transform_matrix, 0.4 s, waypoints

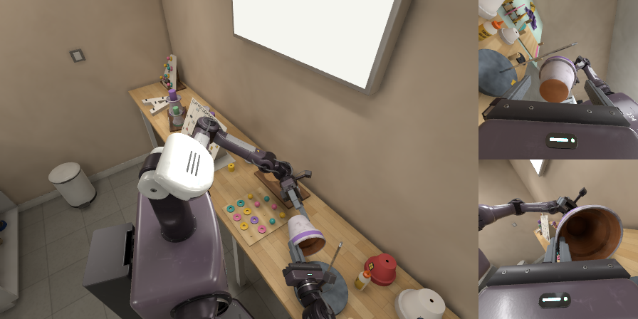R 367 21 282, 9 100 -2, 90 -8 -43, 5. L 448 131 278, -3 -100 -5, -43 -3 90, 110. Base. Camera 128 -332 1034, 15 72 -68, 97 -24 -4
right matrix: 0.426 0.901 0.086 0.367 -0.021 -0.085 0.996 0.021 0.905 -0.426 -0.017 0.282; gripper: 0.005
left matrix: 0.903 -0.428 -0.033 0.448 -0.051 -0.029 -0.998 0.131 0.426 0.903 -0.048 0.278; gripper: 0.110
base: 0.000 0.000 0.000

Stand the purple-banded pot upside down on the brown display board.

right matrix: 0.421 0.903 0.086 0.370 -0.026 -0.083 0.996 0.021 0.907 -0.422 -0.011 0.275; gripper: 0.000
left matrix: 0.934 -0.351 -0.068 0.431 -0.051 0.057 -0.997 0.169 0.354 0.935 0.035 0.247
